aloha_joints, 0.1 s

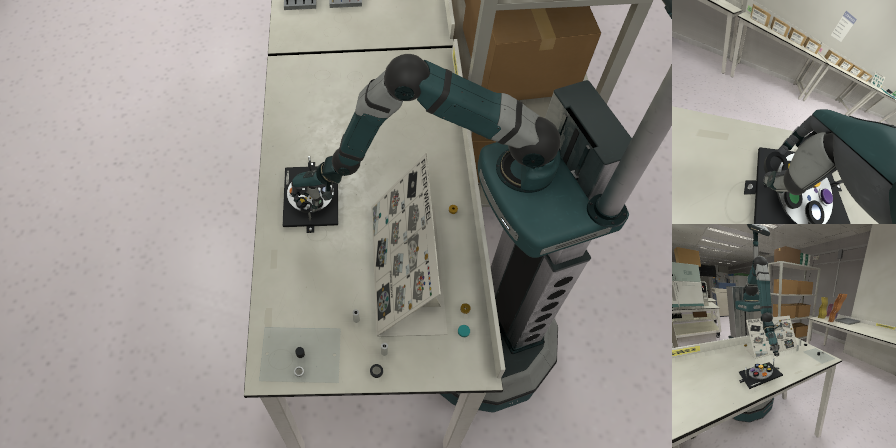R joints 29 55 107 -20 22, 572 -254 1023, 16 16 -97, 69 -72 -1, 20, tips 15 20 125, 15 65 125, 7 45 63. Torso joints 899. Base. Camera 718 758 2565, -12 -51 -85, -95 31 -6
[0.507, 0.956, 1.867, -0.355, 0.376, 0.20, 0.015, 0.020, 0.125, 0.015, 0.065, 0.125, 0.007, 0.045, 0.063, 0.899, 0.000, 0.000, 0.000]

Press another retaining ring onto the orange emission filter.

[0.586, 1.013, 1.748, -0.303, 0.373, 0.05, 0.016, 0.029, 0.123, 0.016, 0.057, 0.123, 0.007, 0.045, 0.063, 0.899, 0.000, 0.000, 0.000]
